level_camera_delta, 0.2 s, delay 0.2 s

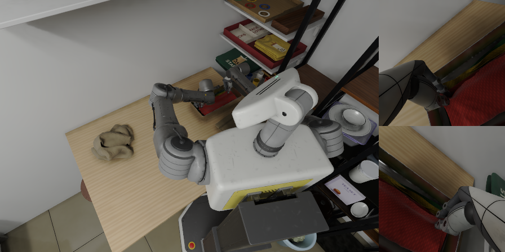R 293 1039 1010, 13 97 -20, -54 24 80, 0, tips 17 44 135, 26 53 136, 6 53 137, -11 51 131. L 92 1038 879, 13 97 -20, 54 -24 -81, 0, tips 17 -39 136, 26 -52 135, 7 -53 136, -12 -52 131. Base. Camera 1087, 1 83 56, 100 -2 0

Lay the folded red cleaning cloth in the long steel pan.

R499501502498501500500t502519493i497489495m499493496r500500500 L498502502498500499500t502479493i496509497m499506497r500500500 B500500500
